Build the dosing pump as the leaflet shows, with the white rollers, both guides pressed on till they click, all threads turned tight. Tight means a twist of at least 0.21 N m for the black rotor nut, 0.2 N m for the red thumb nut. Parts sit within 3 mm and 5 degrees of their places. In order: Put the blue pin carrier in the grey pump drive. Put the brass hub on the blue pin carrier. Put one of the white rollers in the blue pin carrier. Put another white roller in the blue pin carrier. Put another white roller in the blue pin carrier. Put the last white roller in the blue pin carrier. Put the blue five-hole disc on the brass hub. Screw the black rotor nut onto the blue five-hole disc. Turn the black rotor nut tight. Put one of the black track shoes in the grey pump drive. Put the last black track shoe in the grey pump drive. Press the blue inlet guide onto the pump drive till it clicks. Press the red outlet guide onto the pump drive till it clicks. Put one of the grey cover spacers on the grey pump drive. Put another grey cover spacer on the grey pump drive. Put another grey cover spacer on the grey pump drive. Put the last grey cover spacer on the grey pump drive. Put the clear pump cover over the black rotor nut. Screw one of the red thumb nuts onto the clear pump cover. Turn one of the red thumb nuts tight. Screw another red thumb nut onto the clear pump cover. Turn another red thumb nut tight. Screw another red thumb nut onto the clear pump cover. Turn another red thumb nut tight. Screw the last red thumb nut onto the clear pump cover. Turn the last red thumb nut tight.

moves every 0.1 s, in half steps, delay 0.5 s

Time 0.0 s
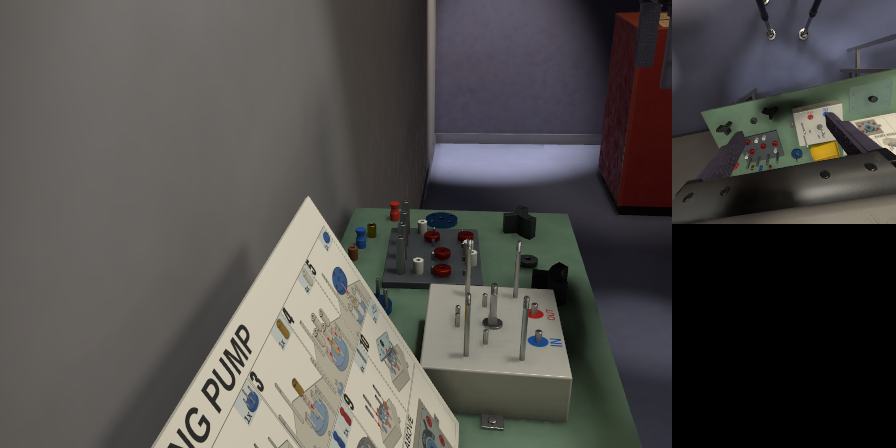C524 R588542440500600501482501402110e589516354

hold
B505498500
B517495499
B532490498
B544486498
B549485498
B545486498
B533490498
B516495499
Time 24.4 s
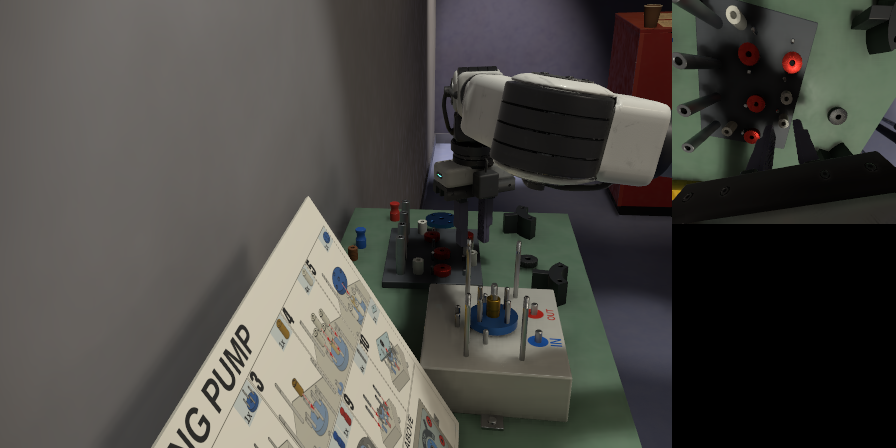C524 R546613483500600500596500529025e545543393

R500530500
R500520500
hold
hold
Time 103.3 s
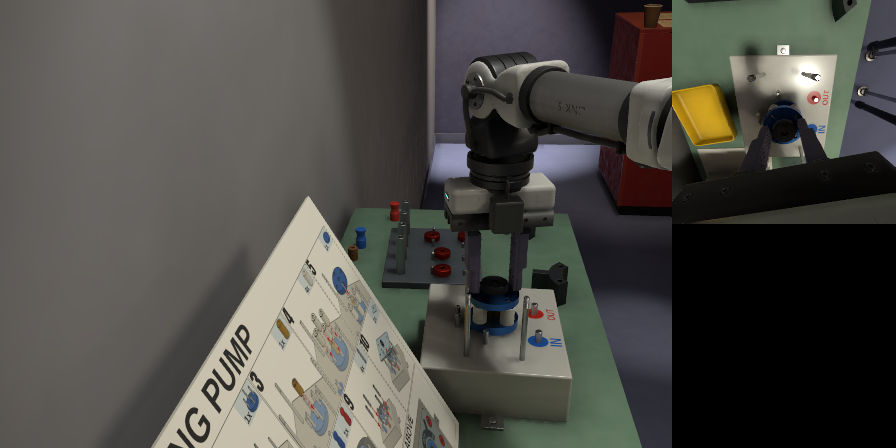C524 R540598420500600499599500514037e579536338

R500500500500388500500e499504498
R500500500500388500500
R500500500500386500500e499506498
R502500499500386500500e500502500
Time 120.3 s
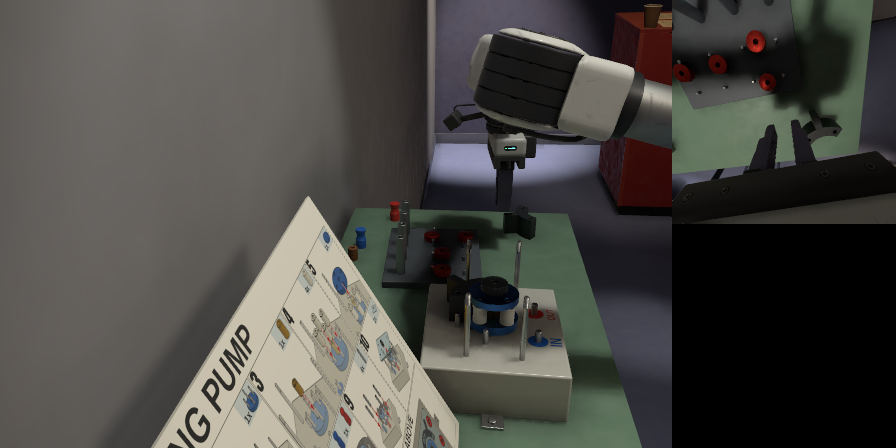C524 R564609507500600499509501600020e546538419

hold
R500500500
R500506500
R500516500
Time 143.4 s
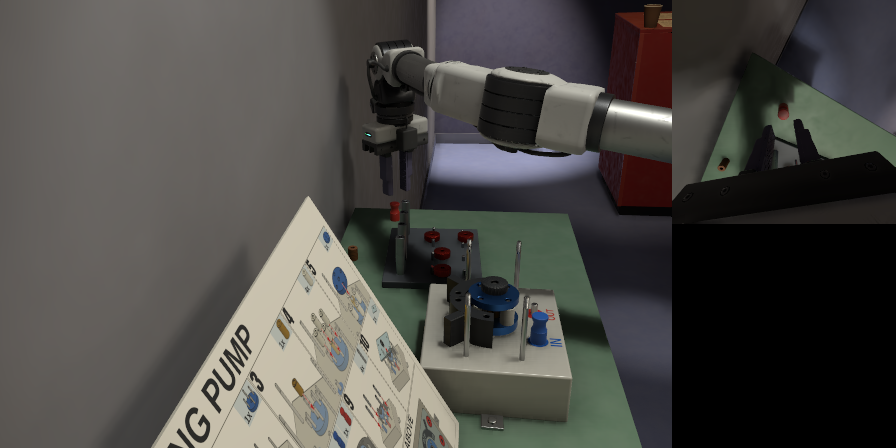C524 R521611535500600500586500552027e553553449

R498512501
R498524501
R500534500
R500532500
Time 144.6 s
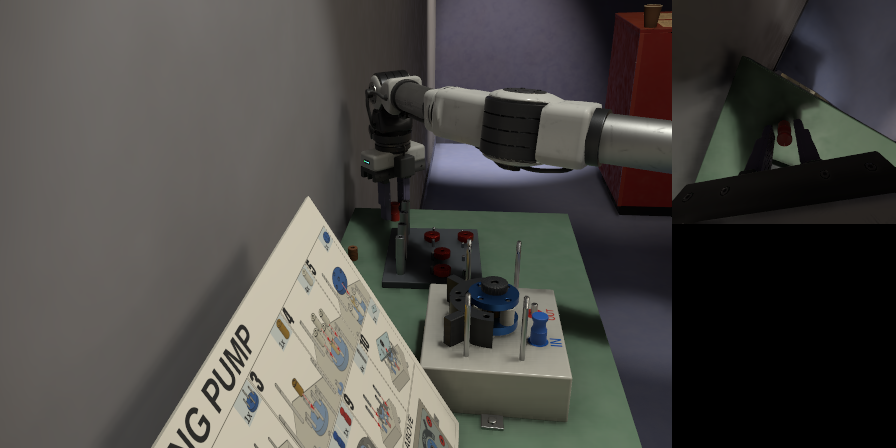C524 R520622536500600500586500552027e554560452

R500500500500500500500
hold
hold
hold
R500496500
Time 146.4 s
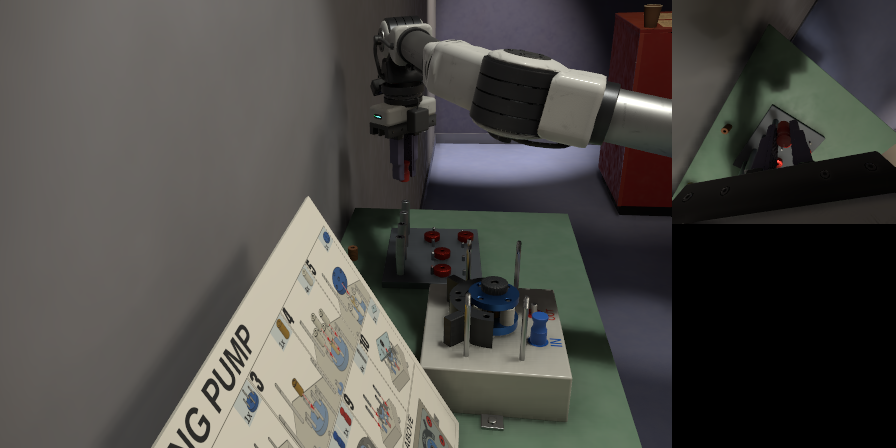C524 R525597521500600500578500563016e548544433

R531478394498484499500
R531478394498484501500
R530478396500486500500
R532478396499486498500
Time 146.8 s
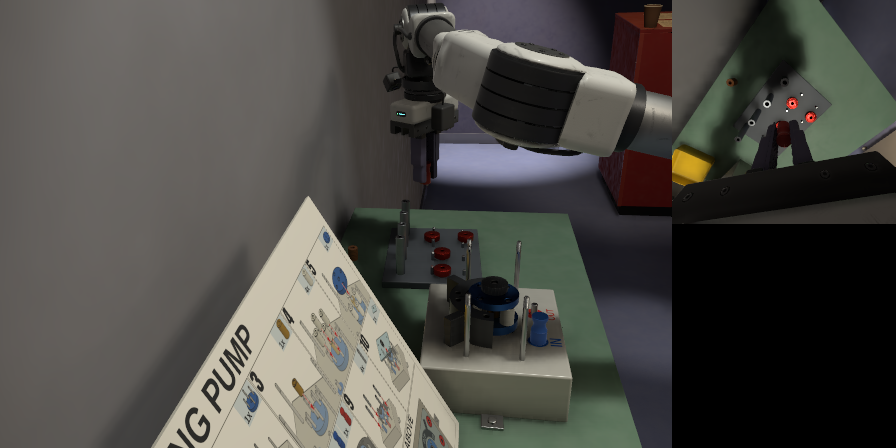C524 R531592499500600500570500571016e545539409

R531480394499484498500
R531480394499484498500
R532482396499484498500
R532490396499484498500e561508405
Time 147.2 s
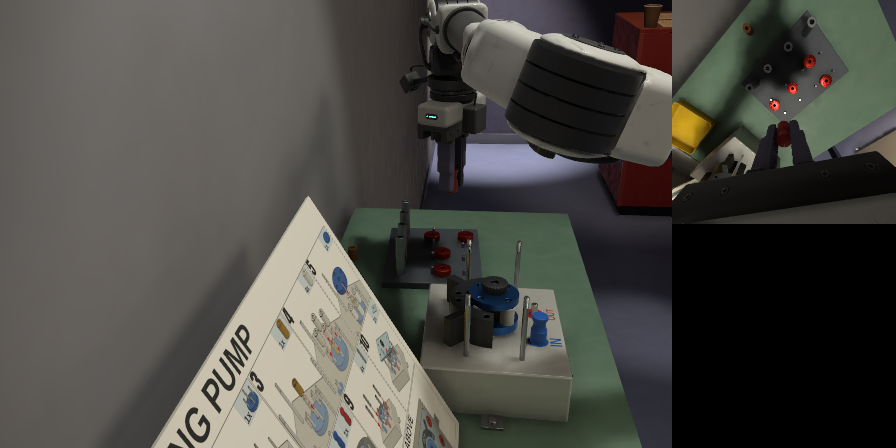C524 R538588477500600500561500579016e548534386

R530504398498486501500e564518408
R528530405498486501500
R525554418499484498500
R517570448499486498500
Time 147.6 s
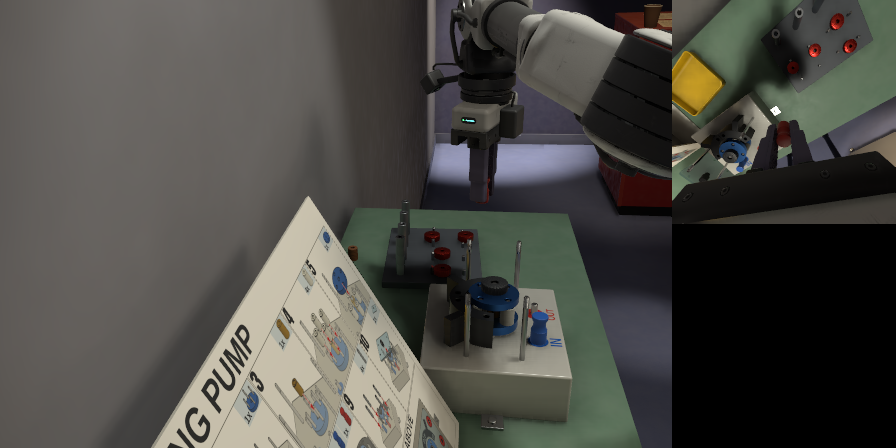C524 R545583454500600500552500585016e558532364

R508576475500490500500
R502566493500494500500
R502548499
R500524500
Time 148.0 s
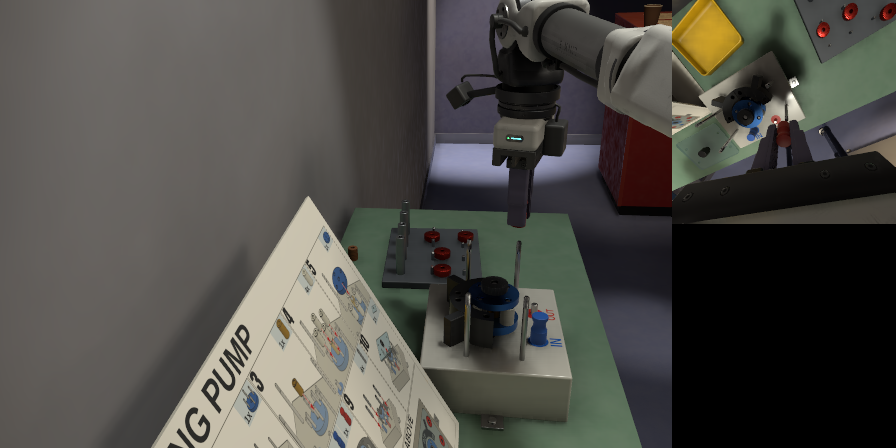C524 R551585433500600499542501591016e572535345

hold
hold
hold
R500502500501500502500
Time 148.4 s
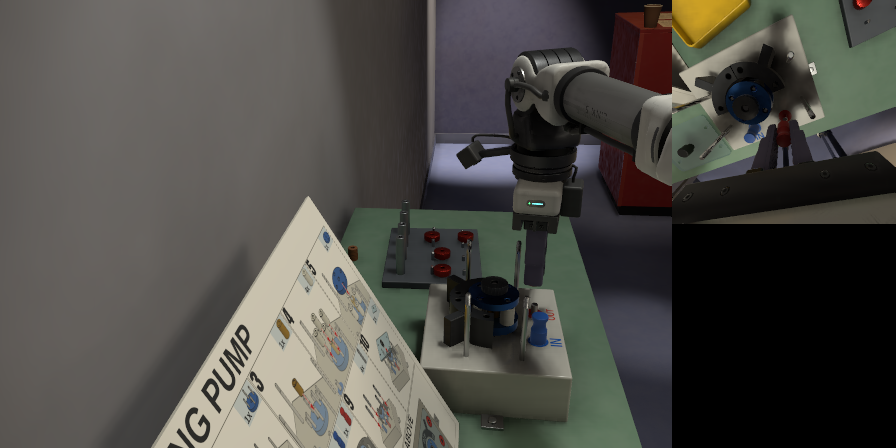C524 R553600425501600499535500594016e577542338

R502506501
R502508501
R500510500
R500512500
R500512500502500499500
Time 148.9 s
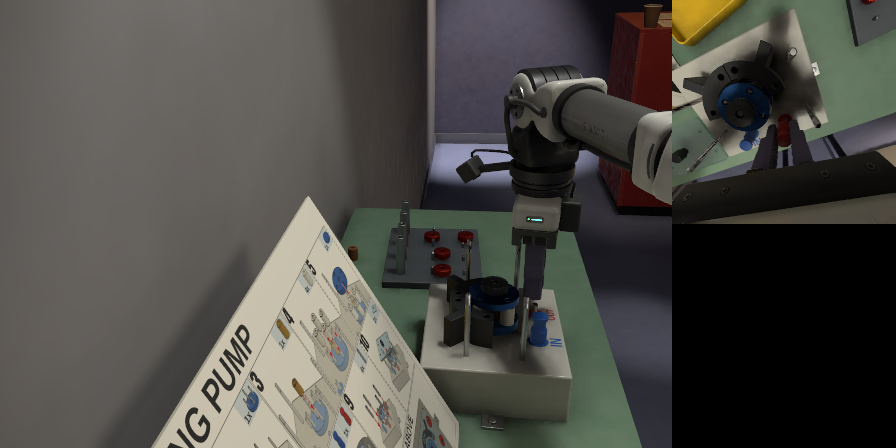C524 R553603425501600499535500594016e576543338

R501510502
R500512500
R500516500
R500522500
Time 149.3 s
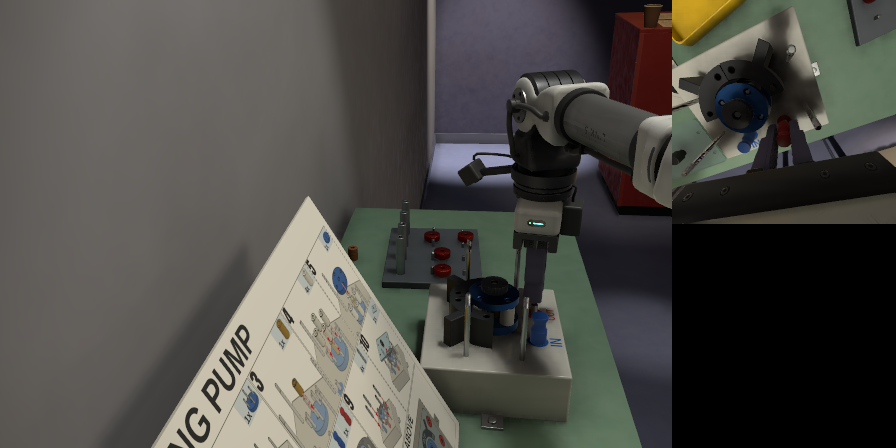C524 R554604425500600500535500594016e576544338

R501526502
R498502501
hold
hold
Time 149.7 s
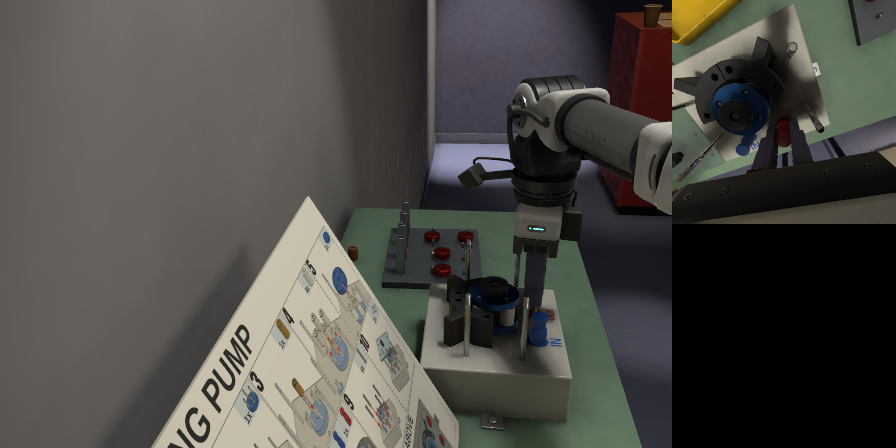C524 R554605425500600500535500594016e576545337

hold
hold
hold
R502498501
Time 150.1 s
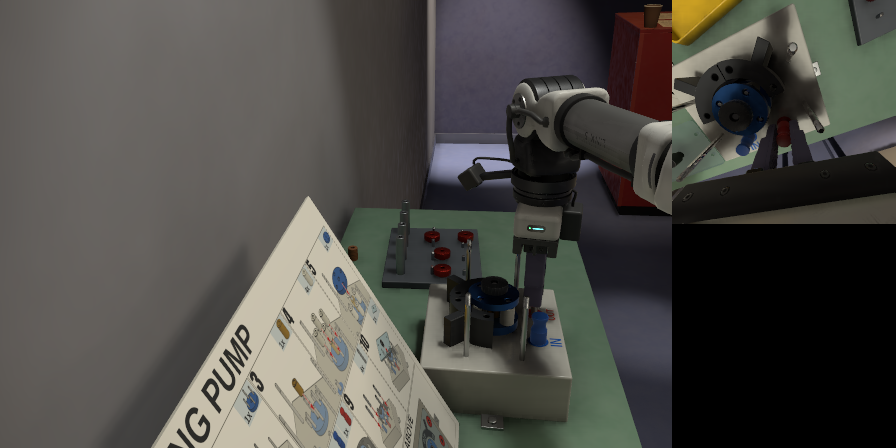C524 R553605425500600500535500594016e576544337

R502496501
R500496500
hold
hold
hold
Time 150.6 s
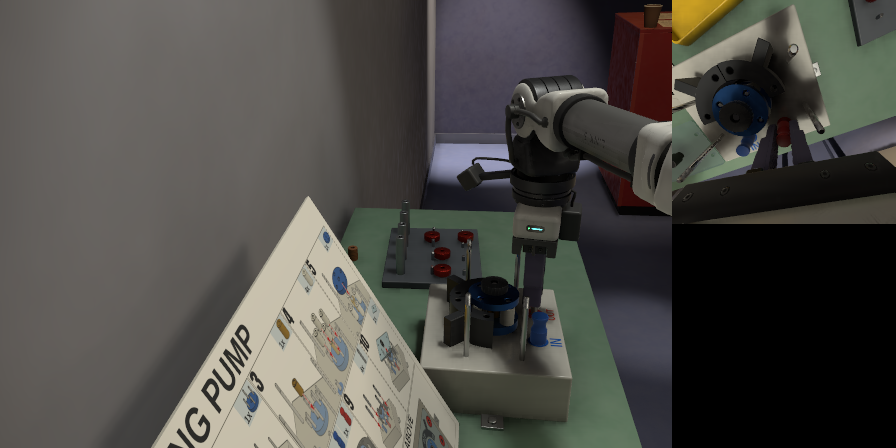C524 R553605425500600500535500594016e577545337

R500502500
R500504500
R500506500498498501500
R500508500
R500510500500500500500
R500514500
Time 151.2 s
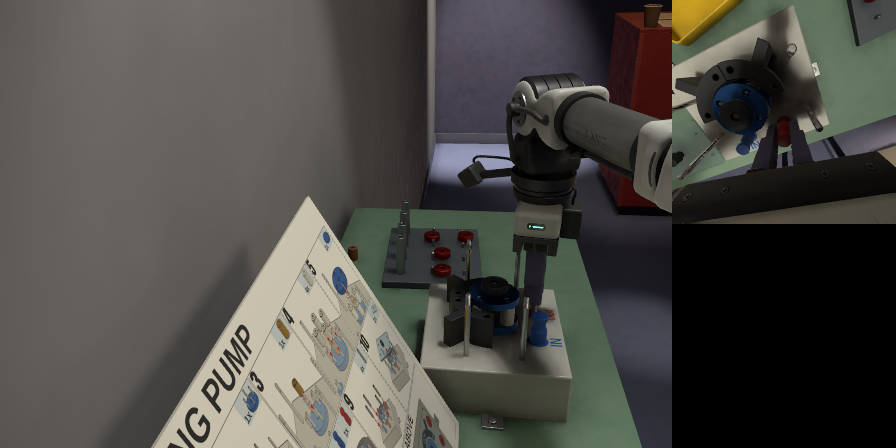C524 R554605425500600500535500594016e577544337

R500516500
R500500500
hold
hold
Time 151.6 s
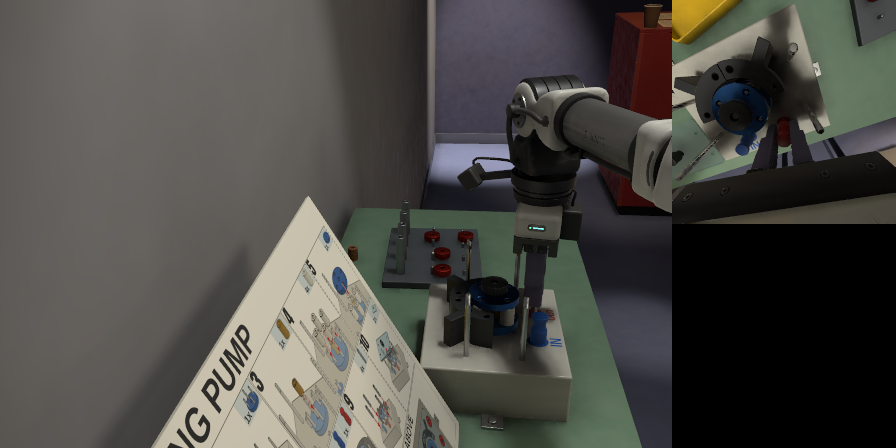C524 R554605425500600500534500594016e576544338

hold
hold
hold
R500498500
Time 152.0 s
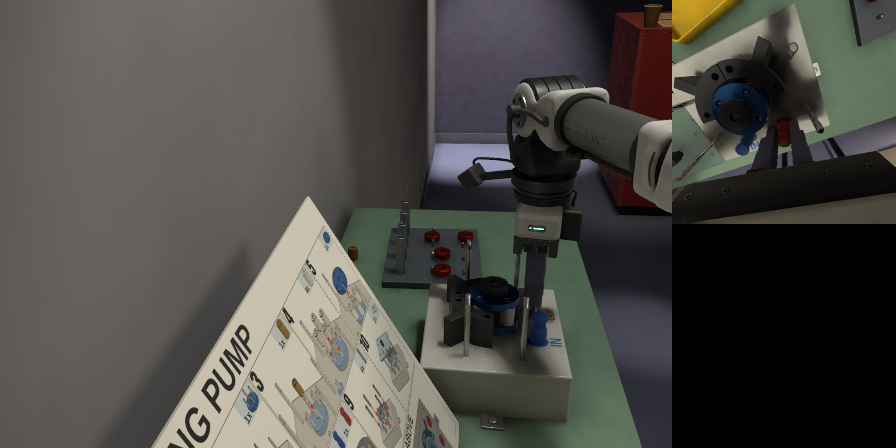C524 R554605425500600500534500594016e576544337

R500496500
R500496500
hold
hold
hold
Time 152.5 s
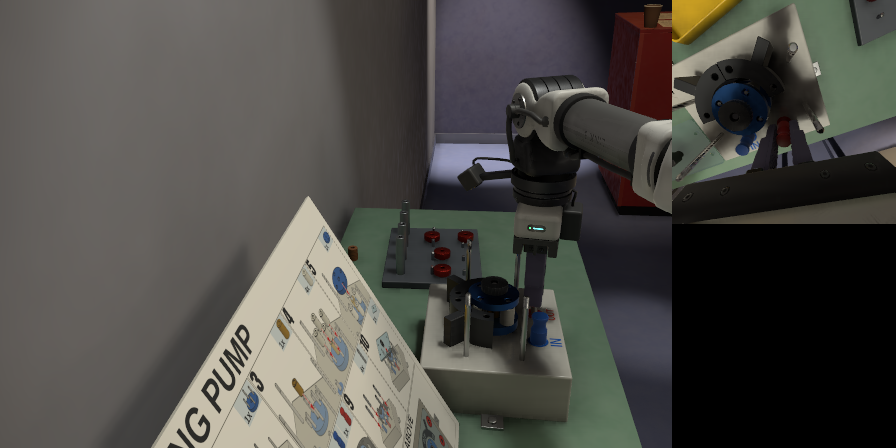C524 R554605425500600500534500594016e576544337

R501504502
R501506502
R500508500
R500508500
R500500500
hold
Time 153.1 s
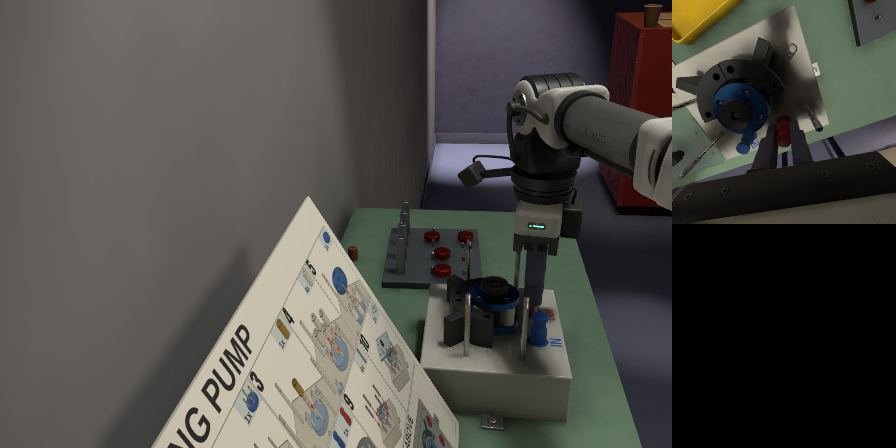C524 R554605425500600500534500594016e577544337

hold
hold
hold
hold
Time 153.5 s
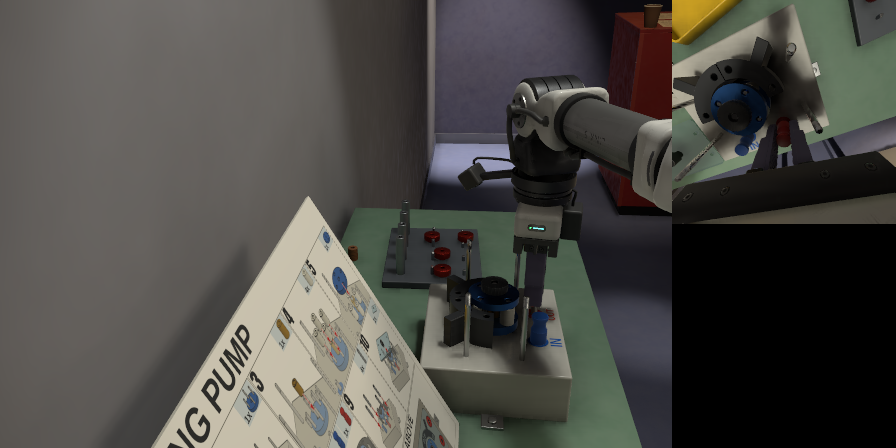C524 R554605425500600500534500594016e576544338

hold
R500502500
R500504500499500498500
R500506500
R500508500
hold
R500506500
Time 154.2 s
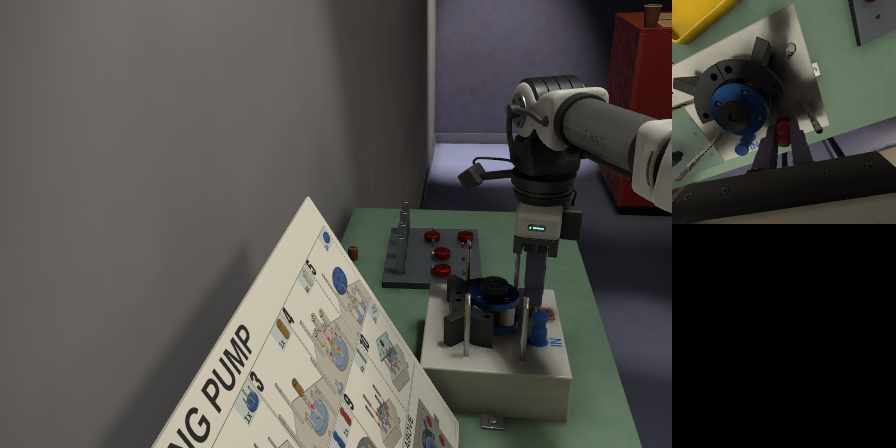C524 R554605425500600500534500594016e576544338

hold
R499506498
R498506501
R499506502
R501506502
hold
R502506501
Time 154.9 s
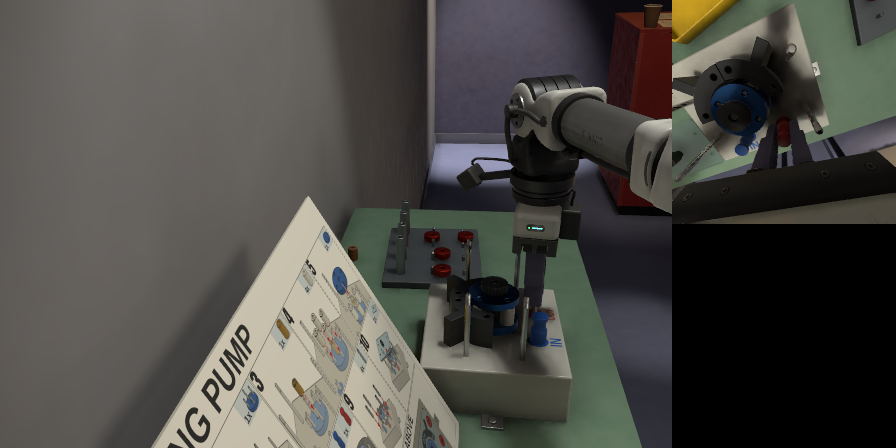C524 R554606425501600500534500594016e576544338

R502506499
R504506499
hold
R501506498
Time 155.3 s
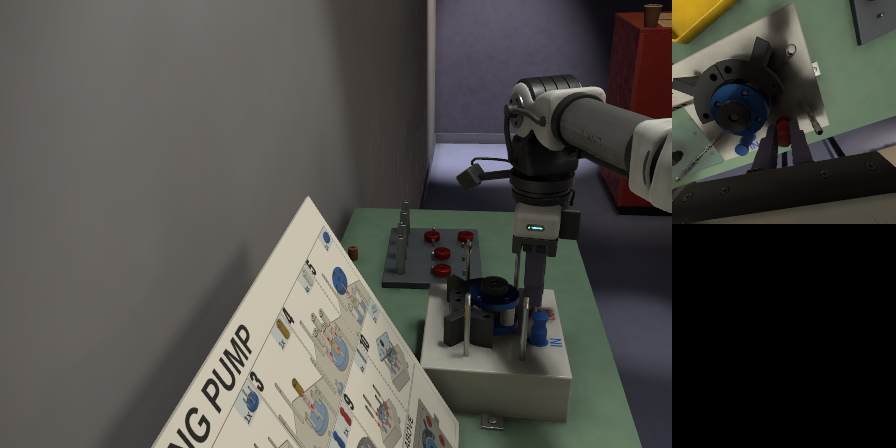C524 R554606426501600499534500594016e576544338

R499506496
hold
R497506497500500500500
R496506499
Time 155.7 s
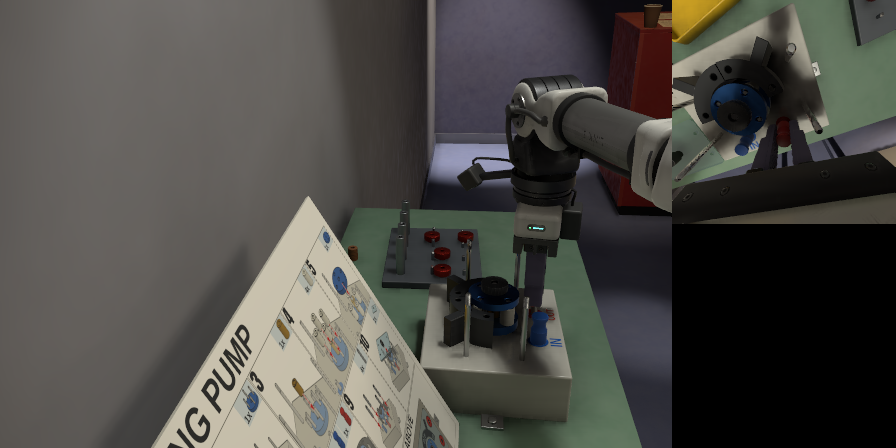C524 R554606426500600500534500594016e576544338

hold
R494506502
R495506504
R497506505
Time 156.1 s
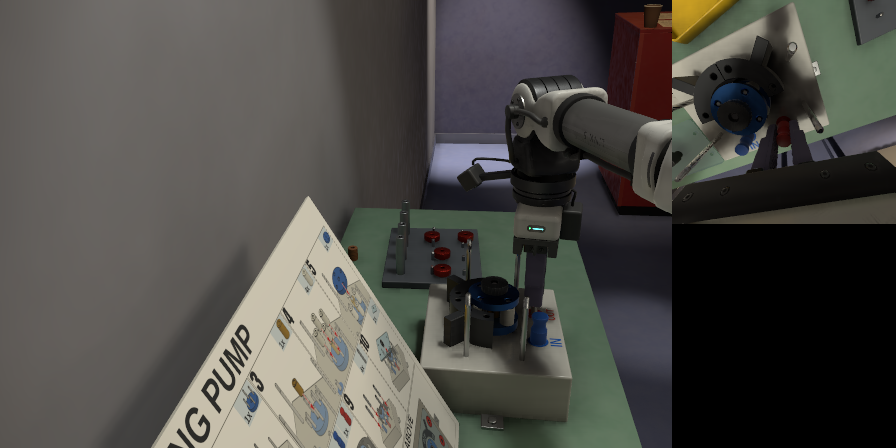C524 R554606425501600500534499594016e576544337

R502506506
R504506505
R504506505
R505506505
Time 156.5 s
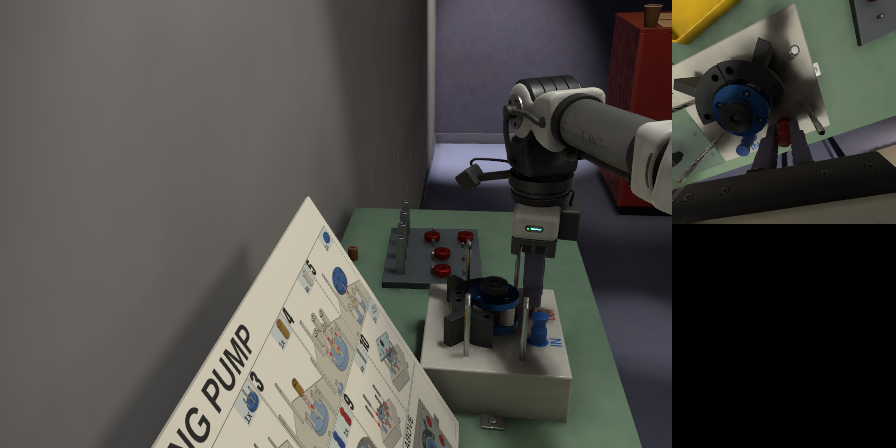C524 R553606425501600500534500594016e576544338

R507504502
R508506498
hold
R503504495
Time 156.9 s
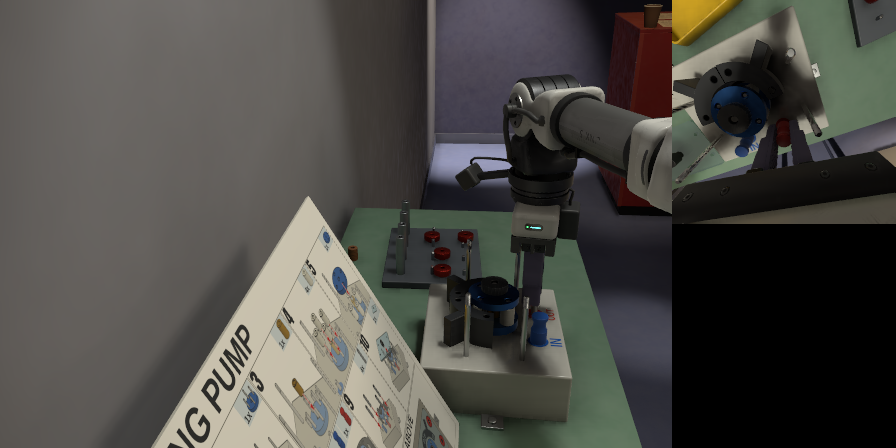C524 R553606426500600500534500594016e576544338

R502506493
R500506492
R498504492
R496506493
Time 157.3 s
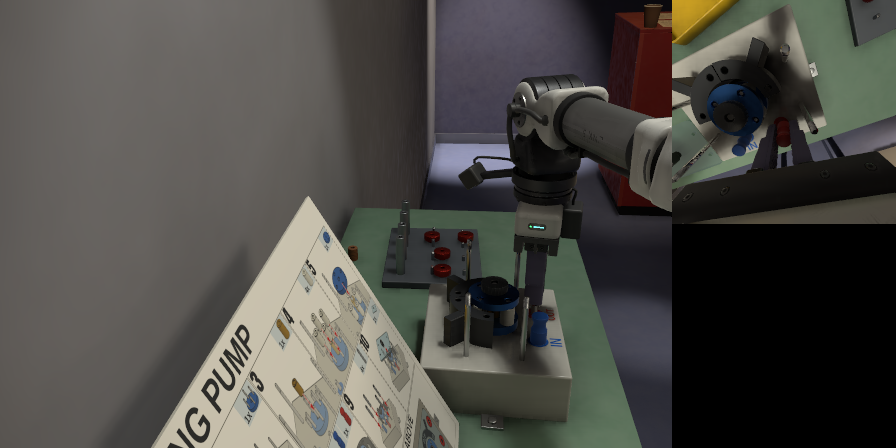C524 R554606426500600500534500594016e576544338

R497504497
R500502500
R500502500
R500504500
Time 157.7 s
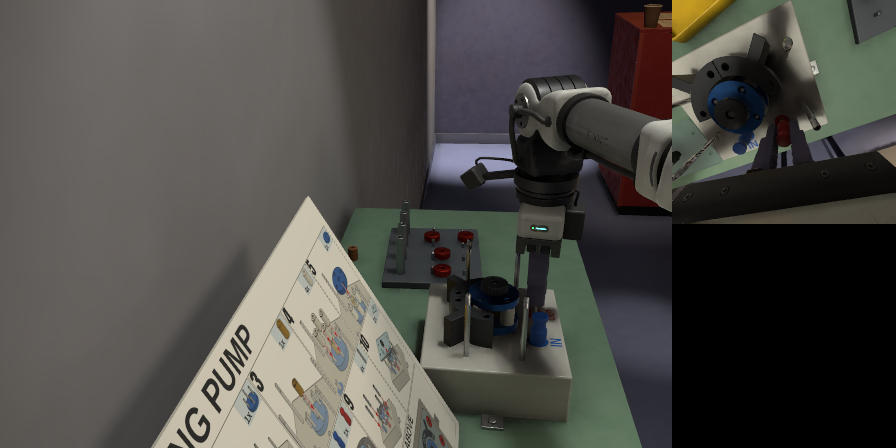C524 R555606425501600500534499594016e577544337

R500504500
R500504500
R500506500
R500506500
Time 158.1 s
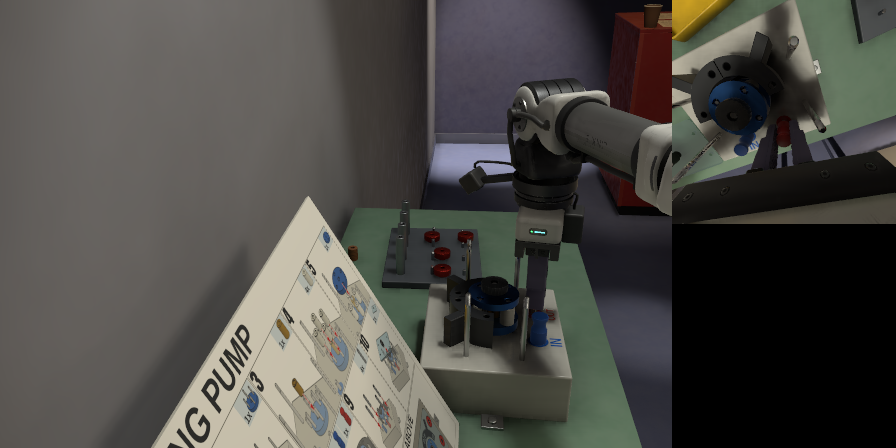C524 R554606425501600500534500594016e577544337

R500506500
R501506502
R501506502
R500504500
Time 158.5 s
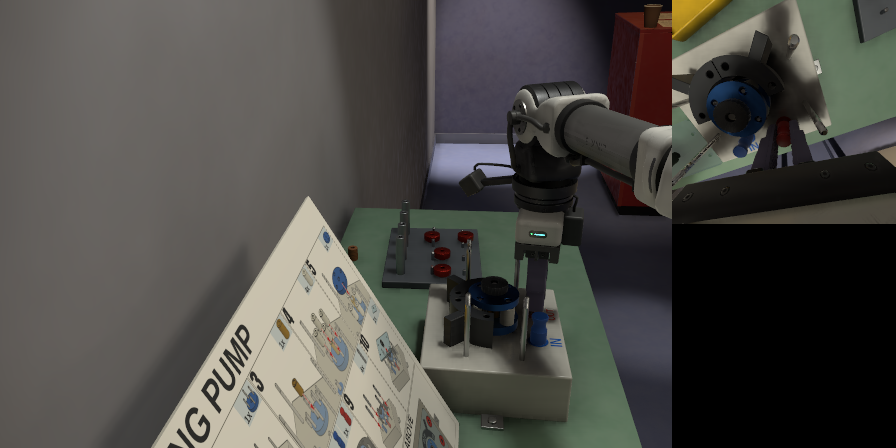C524 R554607425501600500534500594016e577545337

R500504500
R500506500
R500508500
hold
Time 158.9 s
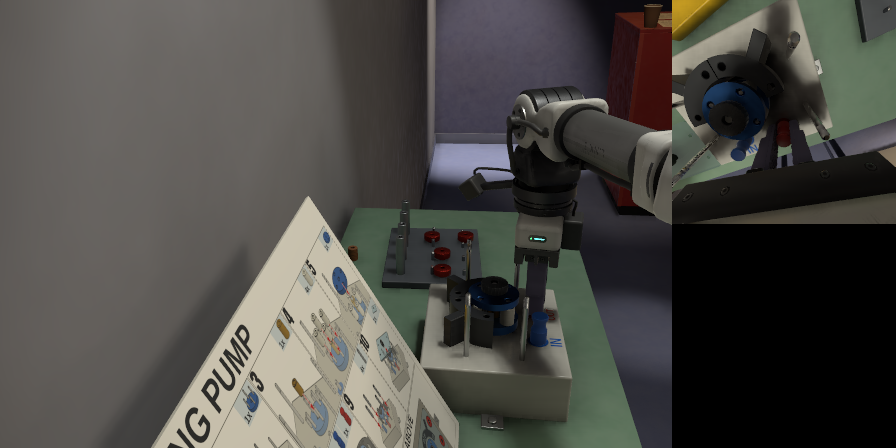C524 R554609425501600500534500594016e576545337

hold
hold
R500506500
hold
R500500500
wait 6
R498500501501500502500
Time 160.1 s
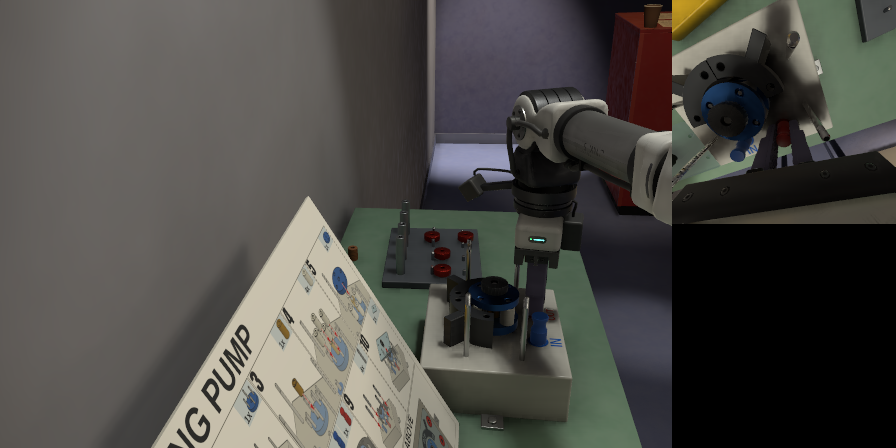C524 R554609425501600500534500594016e576545337

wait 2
R500502500
R500504500
R500508500
R500512500
R500516500
R500520500
R501522502
R501524502
hold
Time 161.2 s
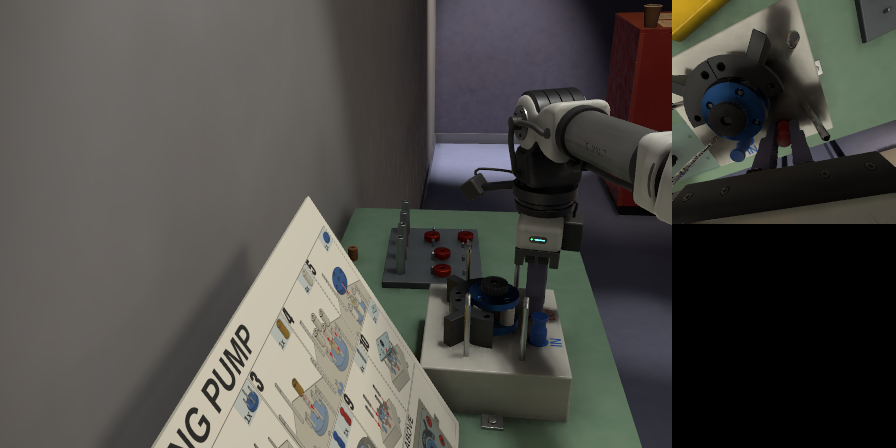C524 R554609425500600500534500594016e577545337

hold
R500510500
R500500500
R500496500
